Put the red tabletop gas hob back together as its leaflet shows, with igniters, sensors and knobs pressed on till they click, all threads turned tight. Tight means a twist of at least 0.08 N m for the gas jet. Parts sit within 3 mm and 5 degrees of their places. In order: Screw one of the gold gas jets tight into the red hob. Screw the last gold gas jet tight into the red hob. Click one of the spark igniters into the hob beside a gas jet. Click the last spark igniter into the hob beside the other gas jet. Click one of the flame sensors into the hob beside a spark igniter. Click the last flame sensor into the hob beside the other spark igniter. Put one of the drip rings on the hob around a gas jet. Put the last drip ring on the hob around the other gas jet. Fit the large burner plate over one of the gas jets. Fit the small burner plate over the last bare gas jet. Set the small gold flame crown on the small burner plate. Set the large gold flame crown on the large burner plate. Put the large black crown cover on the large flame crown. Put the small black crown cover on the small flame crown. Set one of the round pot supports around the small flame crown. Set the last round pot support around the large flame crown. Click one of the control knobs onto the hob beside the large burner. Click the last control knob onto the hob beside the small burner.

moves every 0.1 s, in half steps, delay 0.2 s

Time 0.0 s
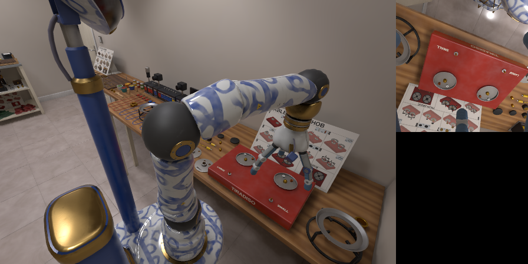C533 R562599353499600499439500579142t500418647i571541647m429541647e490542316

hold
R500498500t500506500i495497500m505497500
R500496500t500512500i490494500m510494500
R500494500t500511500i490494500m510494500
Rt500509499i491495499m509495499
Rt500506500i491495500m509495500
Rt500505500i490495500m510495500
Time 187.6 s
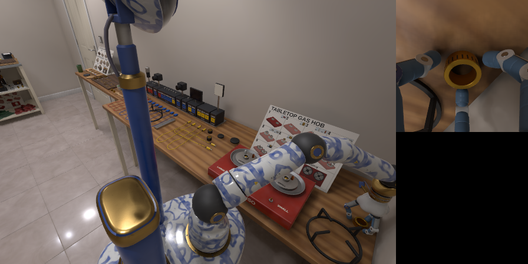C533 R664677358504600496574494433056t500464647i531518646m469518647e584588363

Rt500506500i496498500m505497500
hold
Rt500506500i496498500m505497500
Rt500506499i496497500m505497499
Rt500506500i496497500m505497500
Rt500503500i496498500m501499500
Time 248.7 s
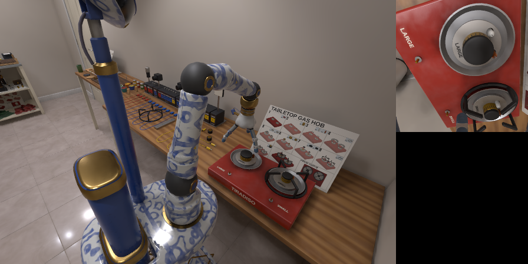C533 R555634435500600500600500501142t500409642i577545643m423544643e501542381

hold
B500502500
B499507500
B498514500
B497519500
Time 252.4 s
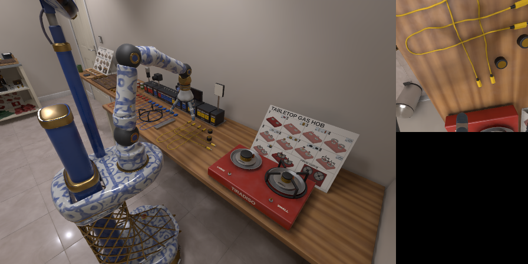C533 R484635506500600500600500501142t500409642i577545643m423544643e432542450

R412520581
R407522588
R405522590
R405522590
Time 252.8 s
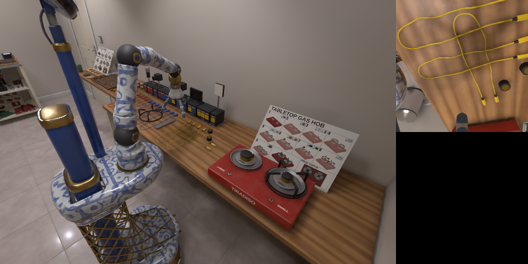C533 R466639522500600499600500501142t500409642i577545643m423544643e431543456

R403522590502500502500
R403522590
R403524590
R405524590
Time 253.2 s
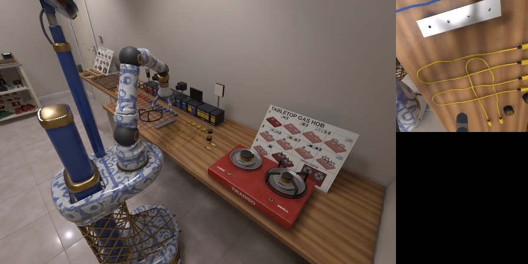C533 R446644541500600499600500501142t500409642i577545643m423544643e428547467

R405522588
R405522588
R407522588
R418520580
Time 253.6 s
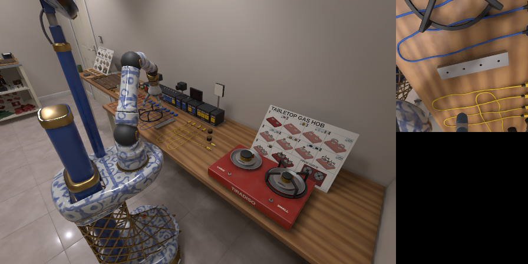C533 R426649559500600499600500501142t500409642i577545643m423544643e424555482

R429518568
R447512552
R463508537
R479504521
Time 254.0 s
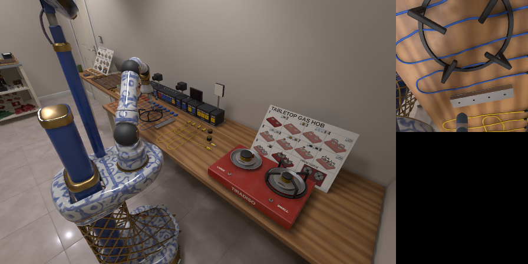C533 R409653575500600499600500501142t500409642i577545643m423544643e417568496

R489502512
hold
hold
hold
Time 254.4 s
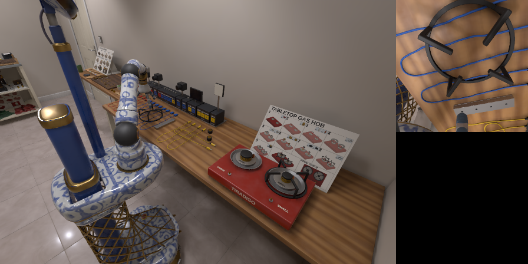C533 R405654579500600499600500501142t500409642i577545643m423544643e414573500

Ri495497502m506497502
Ri492496504m508495504
Ri492496503m508495503
Ri493496502m507496502
Rm505497501
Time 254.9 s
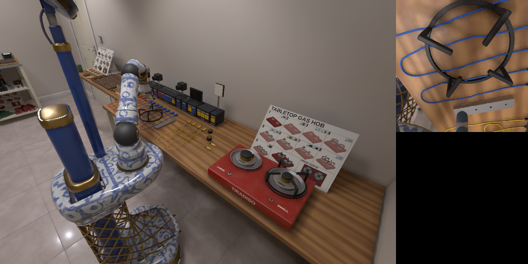C533 R405654579500600500600500501142t500409642i574542645m428542645e414573500

Ri495497501m505497501
Ri495497501m505497501
Ri495497501m505497501
Ri495497500m504497500
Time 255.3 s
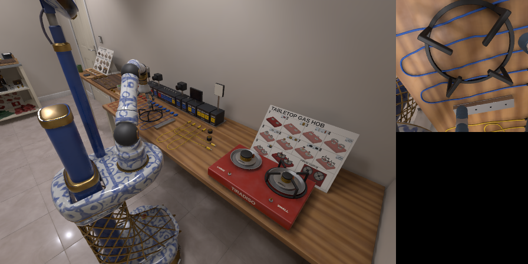C533 R405654579500600500600500501142t500409642i565538647m436537647e414573500

Ri496497500m504498500
Ri496497500m504498500
Ri495497500m504498500
R500502500m504498499
R505508493i496498499m504498499
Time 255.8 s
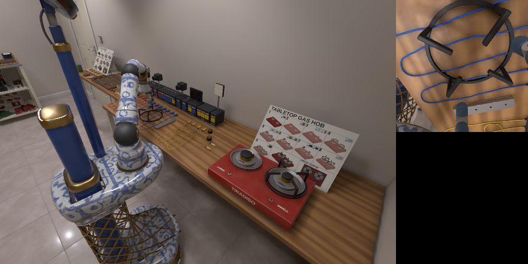C533 R405654579500600500600500501135t500409642i559534648m442534648e414573500

R510518486i496498499m504498499
R511528488
R510538497
R504546501
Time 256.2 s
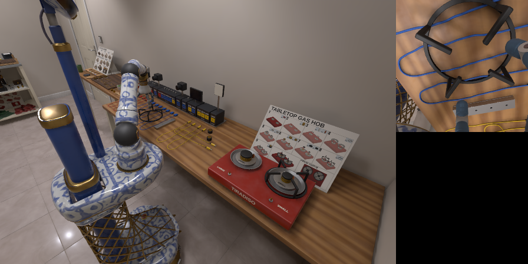C533 R406656578500600500600500501127t500409642i554531647m447531647e414572499

R502546500t500499500
R496540499
R494532499
R496516501t500499499
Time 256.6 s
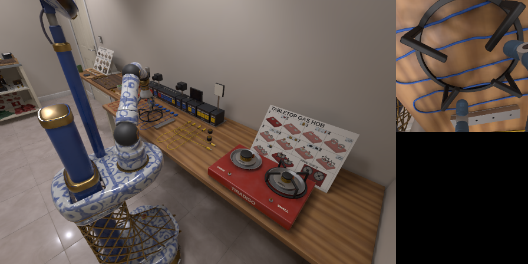C533 R407665577500600500600500501125t500409642i552530647m448530647e415574501

hold
hold
Rt500501500
R500500500t500510504
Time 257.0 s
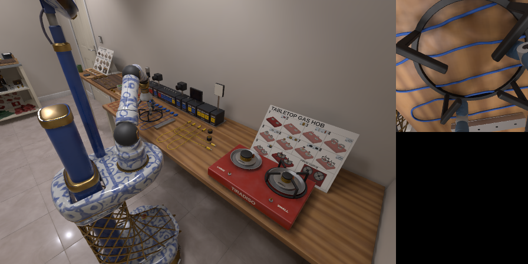C533 R406669577500600500600500501126t500407641i552530647m448530647e414576502

Rt500518508
Rt500521508
Rt500522507
Rt500525506
Rt500525505i499497500m500497500
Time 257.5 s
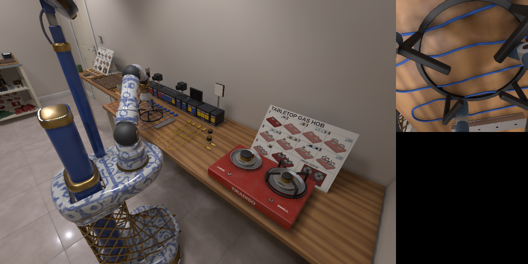C533 R406669577500600500600500501117t500422648i552531647m448531647e414576502

Rt500525504i499492500m500492500
Rt500526503i499486500m501486500
Rt500527503i496484500m503485500
Ri494483500m505484500
hold
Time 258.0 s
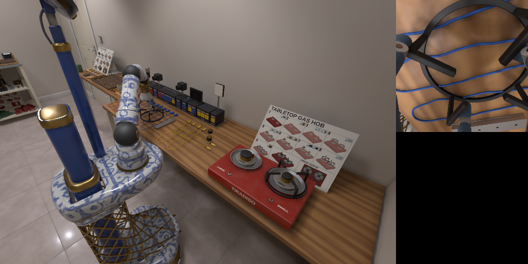C533 R406669577499600500600501501116t500429650i552536646m448536646e415576502

hold
R502482500
R504460497
R507432493500504498500
R512414488500512498500
R527406476500518500500
